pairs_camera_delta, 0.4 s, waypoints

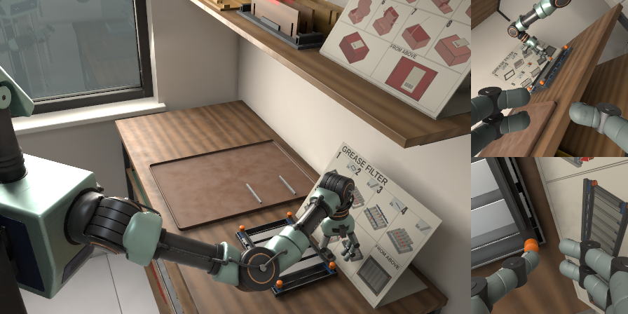R 296 281 1253, 14 86 49, 98 -20 6, 18, tips 0 -18 145, 12 17 146, -12 17 146. L -421 147 1359, 95 20 -24, -23 97 -9, 33, tips 0 26 129, 12 -24 130, -12 -24 130. Base. Camera 974, 2 -85 -53

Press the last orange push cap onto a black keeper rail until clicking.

R: position x=+1 y=+13 z=+8 rotation rx=-0.4 ry=-0.2 rz=+0.1 grip=+1 thumb thumb_x=+0 thumb_y=+0 thumb_z=+0 index index_x=+0 index_y=+0 index_z=+0 middle middle_x=+0 middle_y=+0 middle_z=+0 | L: position x=+0 y=+0 z=+0 grip=+1 thumb thumb_x=+0 thumb_y=+0 thumb_z=+0 index index_x=+0 index_y=+0 index_z=+0 middle middle_x=+0 middle_y=+0 middle_z=+0 | base forward=+0 left=+0 turn_left=-0.1
